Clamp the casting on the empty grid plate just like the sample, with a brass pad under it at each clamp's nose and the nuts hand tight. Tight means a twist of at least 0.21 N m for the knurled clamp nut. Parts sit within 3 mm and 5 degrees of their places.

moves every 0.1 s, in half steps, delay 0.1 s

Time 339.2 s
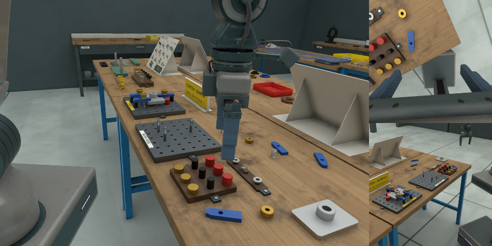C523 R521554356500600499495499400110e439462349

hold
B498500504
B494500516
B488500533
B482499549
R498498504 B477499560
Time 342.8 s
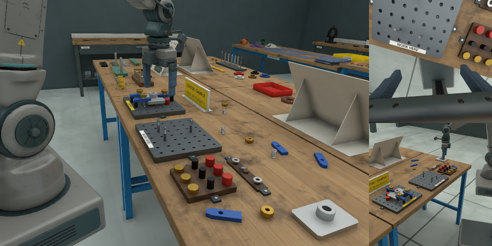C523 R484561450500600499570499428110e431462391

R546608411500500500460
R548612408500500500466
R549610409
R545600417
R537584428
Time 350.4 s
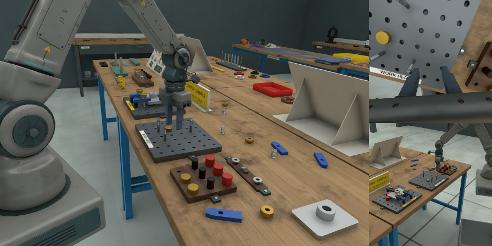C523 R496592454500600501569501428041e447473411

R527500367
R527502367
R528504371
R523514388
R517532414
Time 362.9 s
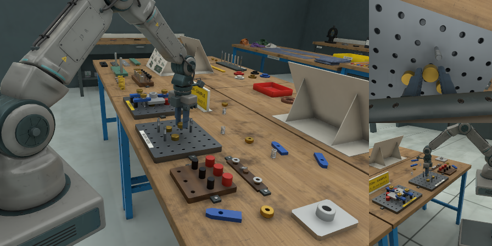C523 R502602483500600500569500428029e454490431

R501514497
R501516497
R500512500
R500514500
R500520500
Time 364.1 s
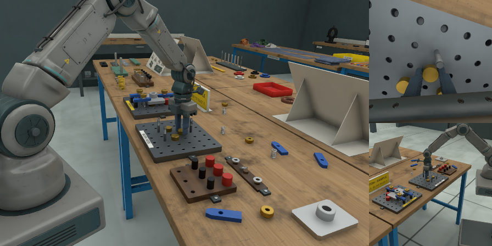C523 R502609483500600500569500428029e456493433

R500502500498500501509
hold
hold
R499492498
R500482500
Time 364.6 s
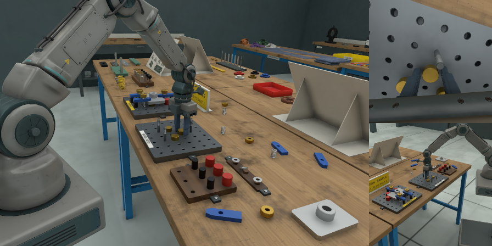C523 R502609483500600499569500428038e456494434

R502462499
R501440497
R505434488
R512452468
R525476439500500500500
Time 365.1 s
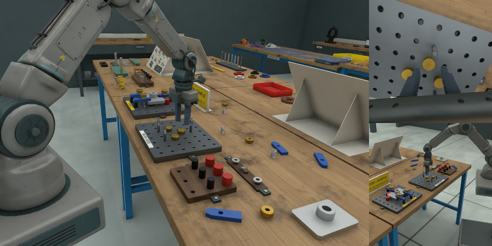C523 R503597481500600499569500428038e453488429

R539490411
R545496389
R549500377
R552500373
R553500375
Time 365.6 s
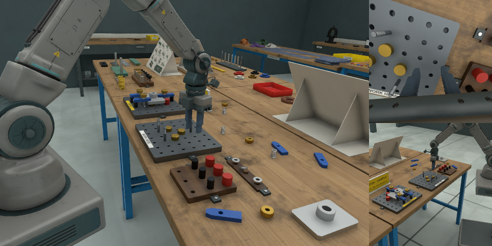C523 R514595455500600500569500428038e457481417

R549500384
R541500398
R529504426
R517510458
R508512482
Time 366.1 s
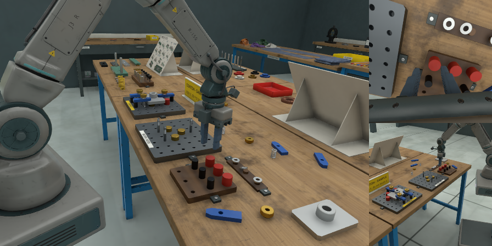C523 R524595429500600500569500428038e463478404

hold
hold
R500500500
hold
R500512500
R500530500
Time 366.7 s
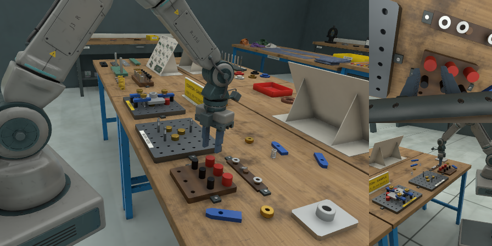C523 R525597428500600500569500428038e464478404

R500544500
R500544500502500499500
R499536498
R499524498
R500514500
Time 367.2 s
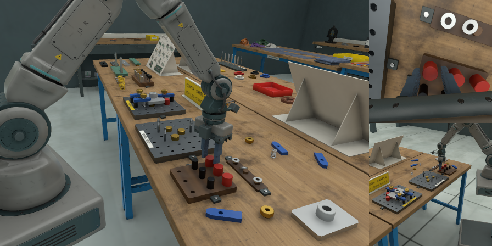C523 R525607427500600500569500428038e469482406

hold
R500502500500500500462
hold
hold
hold
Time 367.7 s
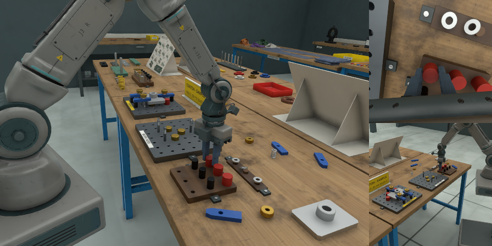C523 R525608428500600500569500428028e470483406

R500492500
R500478500
R500460500e475482496
R500442500
R494446510
R489468525
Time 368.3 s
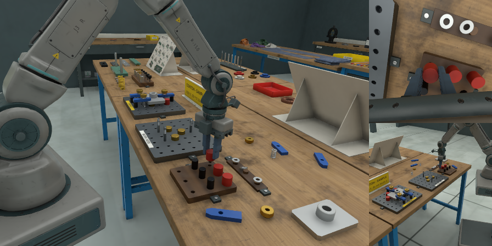C523 R525601428500600500569500428028e466480405

R477492557
R463498593
R450500618
R446500630
R446500635
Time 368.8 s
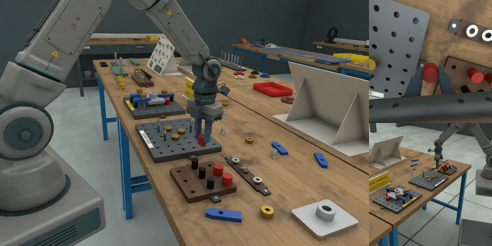C523 R517597446500600500569500428028e460480412

R444498636
R444498636
R444500636
R447502629
R451504616
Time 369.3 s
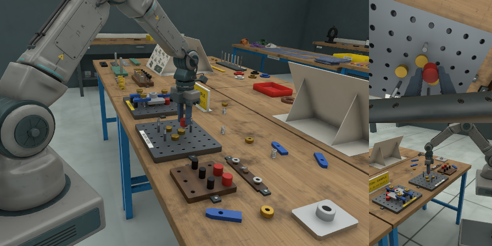C523 R503597481500600500569500428028e453487429

R465510587
R479518551
R492518523
hold
hold
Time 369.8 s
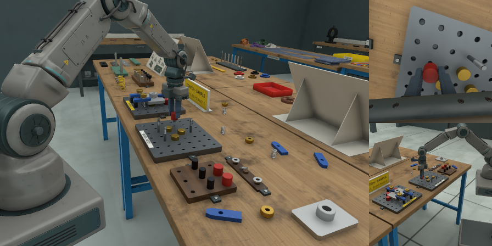C523 R494600501500600500569500428028e450496439

hold
hold
R499508498
R499516498498500501500
R499516498
R502512499
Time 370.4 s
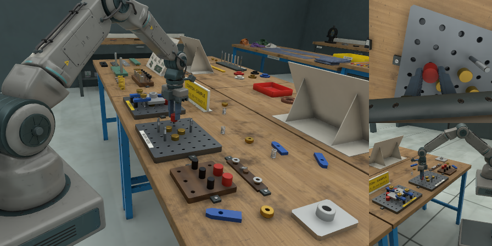C523 R494602501500600500569500428028e450497440

R502514499
R500520500
R500518500
R499512498
R499504498
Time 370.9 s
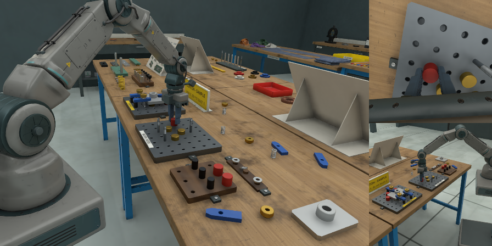C523 R494607501500600499569500428028e451499441

hold
hold
R500502500500500500510
R500502500500500500509
hold
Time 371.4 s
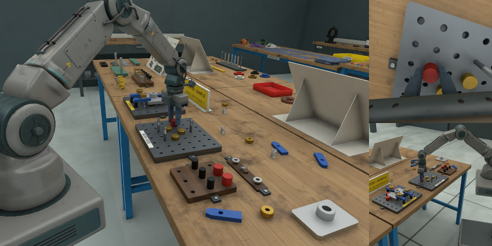C523 R494607501500600500569500428038e451500441

hold
R499492498
R500478500
R500462500
R500448500
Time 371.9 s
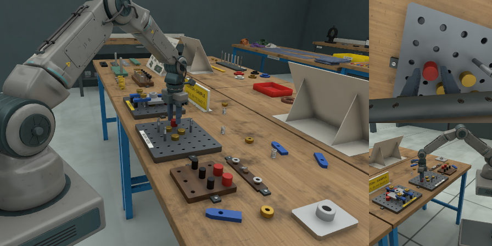C523 R494605501500600500569500428037e451499441

R503454489
R511474475
R523494448
R538500414
R547500385500500500503e517460449
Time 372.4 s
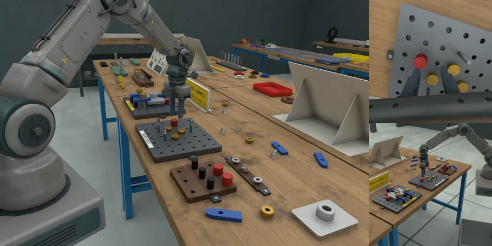C523 R497597494500600500569500428037e451493435

R553498371e520460442
R553498368e522464439
R555500367
R555500367
R555500367
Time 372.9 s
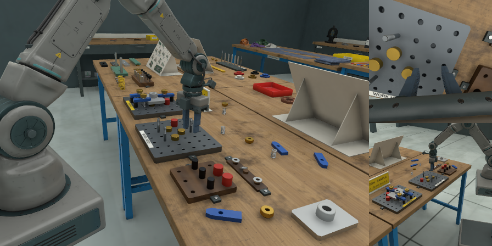C523 R512597459500600500569500428040e456483420

R555500367
R554500365
R552498373
R546500388
R535500416
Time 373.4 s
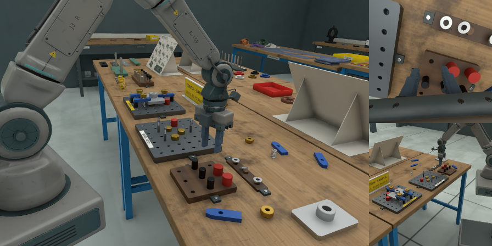C523 R526597425500600500569500428040e464478404

R521500449
R509498479
R503500494
hold
R500500500
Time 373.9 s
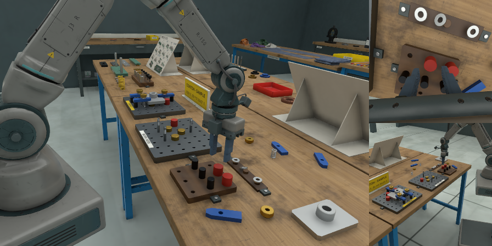C523 R530597415500600500569500428040e467478399

hold
hold
R500518500
R500538500
R498546501
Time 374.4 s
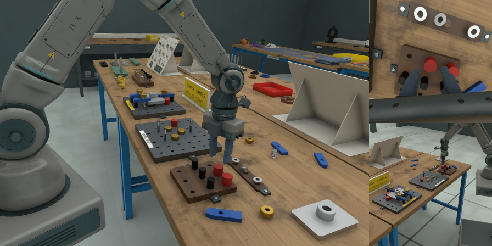C523 R529599416500600500569500428040e468479399

R497540499
R499530498
R500520500
R501510502
R498504501500500500460
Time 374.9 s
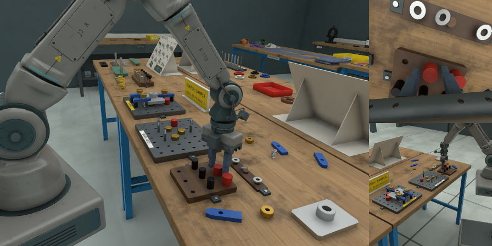C523 R529608416500600500569500428040e472483401

hold
hold
hold
hold
hold
R500498500
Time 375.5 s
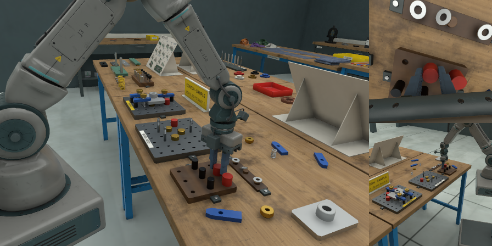C523 R529608416500600500569500428028e473483401

R500488500
R500472500
R500444500
R499418505
R492408523
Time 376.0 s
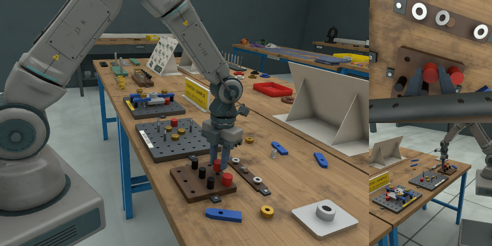C523 R529602416500600500569500428028e469480400

R487414549500498500500
R478440582500494500500
R470468609500492500500
R466488626500492500500
R465496633500492500500
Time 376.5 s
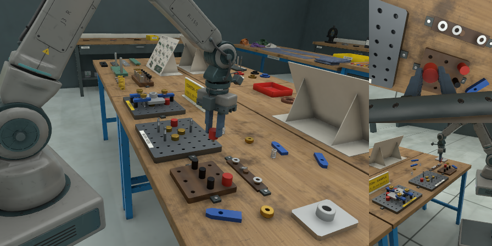C523 R524584435500600500572500431028e458475404

R465500633500492500500
R464500631501492502500e491528565
R463500632503492501500e491532565
R464500634502492499500
R465500628500492500500
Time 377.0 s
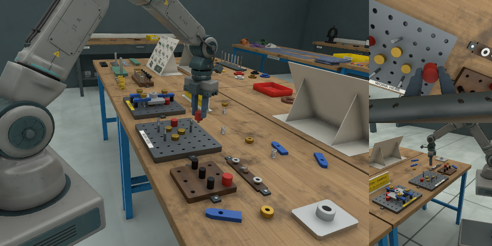C523 R516584467500600500576500436028e457481418

R469506619500492500500
R475524593502494499500
R481544564502496499500
R491562533
R498568513
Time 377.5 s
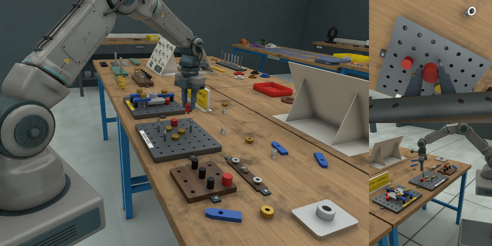C523 R508589494500600500580500440028e457493432

R501550502
R500526500
R499510498
hold
hold
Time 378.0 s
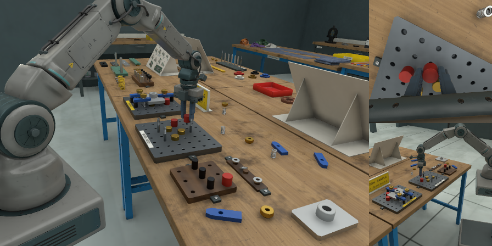C523 R508600496500600500580500440028e458498436

hold
R499506498
R499514498
R499516498
R500512500
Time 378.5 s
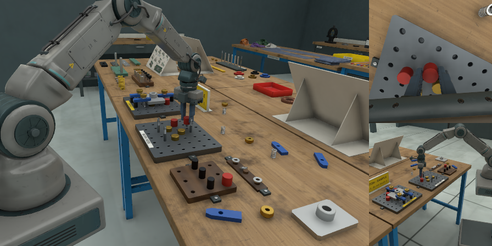C523 R507602496500600500580500440028e459499436

R500514500
R500518500
R500518500
R500514500
hold
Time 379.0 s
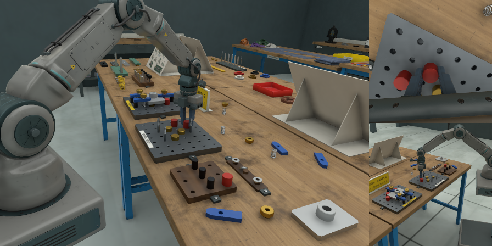C523 R507607496500600500580500440028e460501438

hold
hold
R500500500500498500510
R500500500500498500509
hold
hold
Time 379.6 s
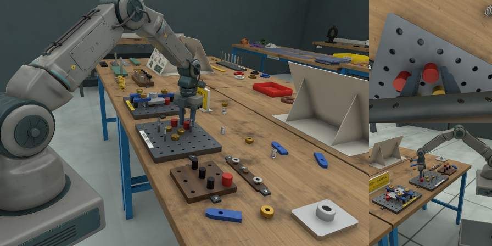C523 R507607496500600500581500441037e460501438

R500494500
R500482500
R500458500
R499430498
R501422497
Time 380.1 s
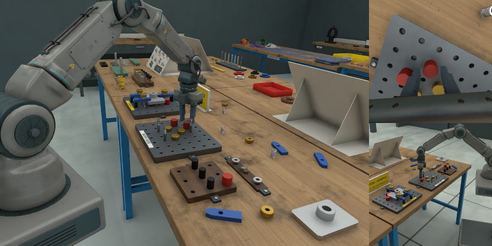C523 R507601496500600500581500441037e459499437

R502438492
R507464473
R517484444
R526496413
R537500387
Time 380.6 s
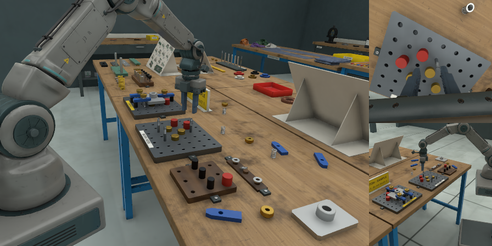C523 R510590488500600500581500441037e457491430

R539500371501500502503
R539500367
R539500367
R539500367497500499500
R541498366
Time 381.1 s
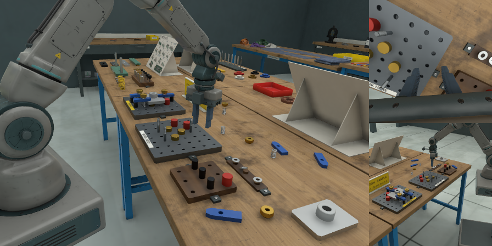C523 R521590450500600500581500441040e461480410

R541500366
R542500368
R540500369
R537510375
R534528391
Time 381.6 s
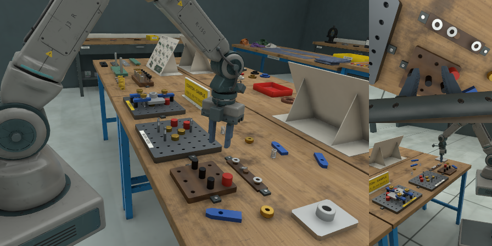C523 R531590419500600500581500441040e465476398

R525536419
R514532453
R505520481
R501508495
hold
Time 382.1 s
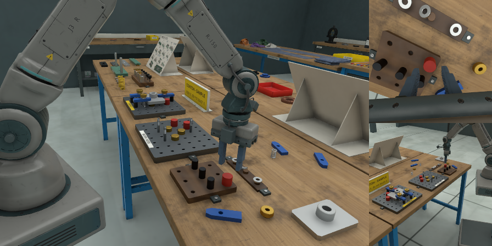C523 R535597404500600500581500441040e471479392

hold
R498520501
R496538500500502500500
R495546499
R496540498
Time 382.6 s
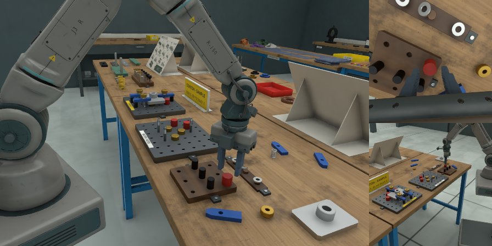C523 R535602404500600500580500440040e473480392

R497530499
R500518500
R500508500501500497500
R499504498501500497460e500500507
R500500500500500500500
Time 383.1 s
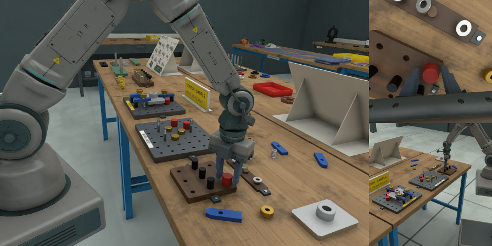C523 R534608403500600500580500440040e476483393

hold
R500500500
R500498500
R500486500
R500472500
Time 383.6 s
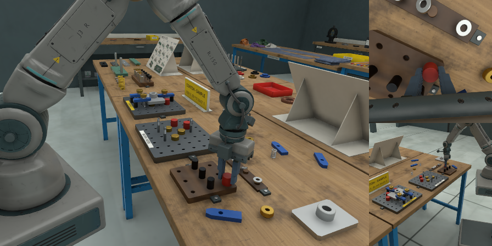C523 R534608403500600500580500440028e476483394

R500460500
R499458503
R496472516
R492488534
R483498570
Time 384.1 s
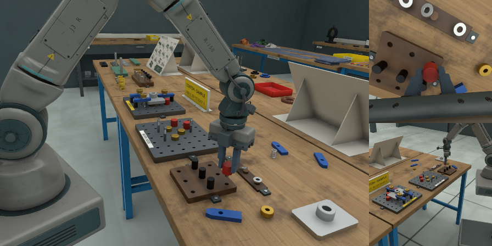C523 R533600407500600500580500440028e471479394

R474500603
R465500628
R463498637
R464498638
R464500638
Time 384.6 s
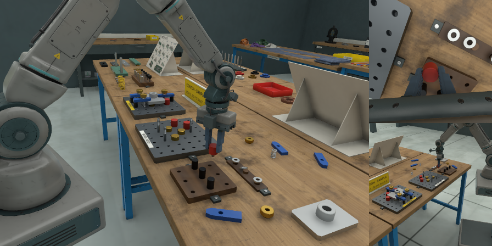C523 R526600435500600499580499440028e467481406

R464500638
R463500637
R468498625
R473498605
R482500568
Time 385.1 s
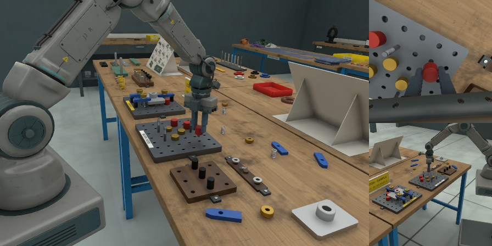C523 R517600470500600499580499440028e462488423

R490504535
hold
R499500503
hold
hold
R499508498
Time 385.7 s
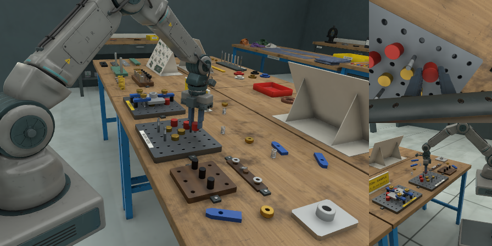C523 R515600477500600500580500440028e461491427

R498516497501500502500
R498516497
R501512497
R500514500
R500520500
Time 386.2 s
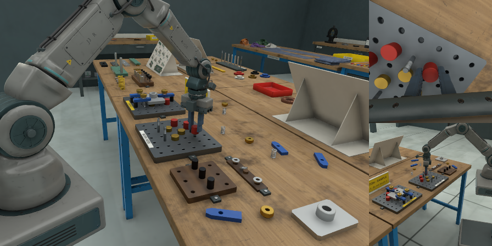C523 R515604477500600500580500440028e463492428

R500518500
R500514500
hold
hold
R500502500500500500510
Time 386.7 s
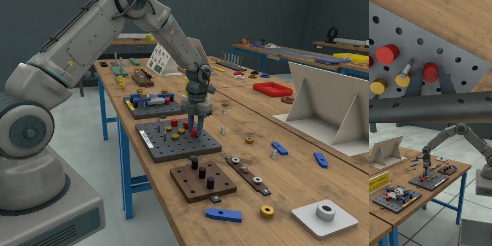C523 R515607477500600500580500440028e464494429

R500502500500500500509
hold
hold
R500498500
R500488500
R500474500
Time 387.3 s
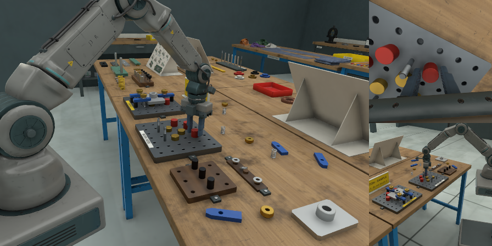C523 R515607477500600500580500440037e464494429

R499452498
R501438497
R500448488
R499472475
R498490444
